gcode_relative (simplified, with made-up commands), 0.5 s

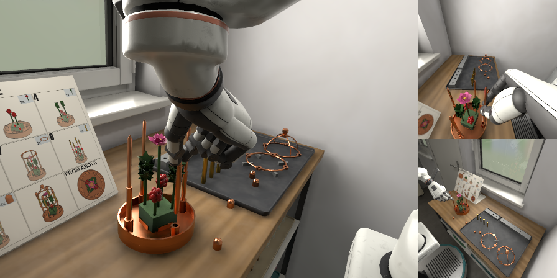R 482 97 198, 47 -16 -87, -32 -95 0, 0, tips 21 54 177, 23 76 179, 9 63 89, -15 61 80, -31 59 73. Base. Camera 228 486 412, 44 -82 -36, -86 -50 11

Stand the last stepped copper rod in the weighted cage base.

G91 G1 X-1.0 Y1.0 Z-16.4 A-0.6 B-0.6 C-0.8 S0.0
